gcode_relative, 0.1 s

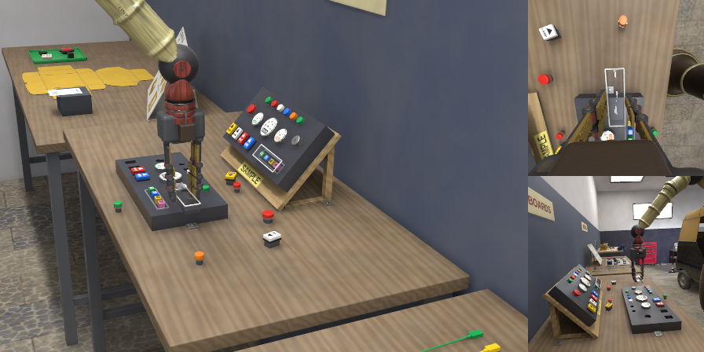R 556 -265 954, 1 -1 -100, -95 32 -1, 35. Camera -248 -1361 1545, 64 67 -38, 73 -68 2

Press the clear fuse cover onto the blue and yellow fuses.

G91 G1 X-0.7 Y23.5 Z-2.4 A-0.1 B0.2 C-0.4 S1.0
